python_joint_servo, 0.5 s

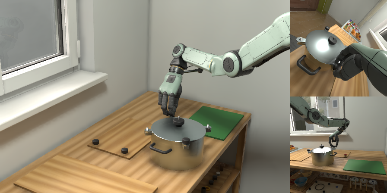R joints 10 43 45 33 -105 -114, 661 -5 939, 0 -1 -100, -30 95 -1, 24, tips 19 34 149, 31 77 150, 8 78 150, -13 49 79. Torso joints 770. Base. Camera -448 1210 1662, 67 -64 -37, -68 -73 2
arm.servo_j([0.179, 0.756, 0.790, 0.579, -1.832, -1.982])
arm.gripper.move(0.024)
arm.move_thumb(0.019, 0.034, 0.149)
arm.move_index(0.031, 0.077, 0.150)
arm.move_middle(0.008, 0.078, 0.150)
arm.move_ring(-0.013, 0.049, 0.079)
torso.move(0.770)
base.move(0.000, 0.000, 0.000)

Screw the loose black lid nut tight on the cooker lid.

arm.servo_j([0.224, 0.479, 1.279, 0.632, -1.612, -1.314])
arm.gripper.move(0.007)
arm.move_thumb(0.021, 0.044, 0.147)
arm.move_index(0.030, 0.075, 0.149)
arm.move_middle(0.008, 0.074, 0.148)
arm.move_ring(-0.013, 0.049, 0.073)
